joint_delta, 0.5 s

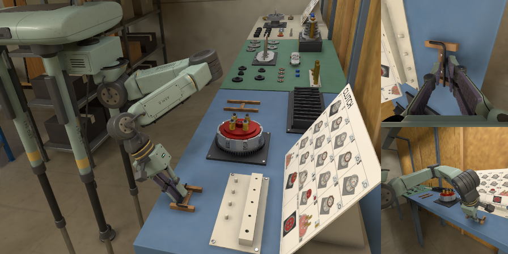R joints -8 105 91 129 105 98 -31, 561 -305 27, 53 3 -84, -84 0 -54, 14. Torso joints 618. Base. Camera 834 -919 605, -29 82 -49, 95 29 -8

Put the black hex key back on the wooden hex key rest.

R500506487504486506497501 B500500500
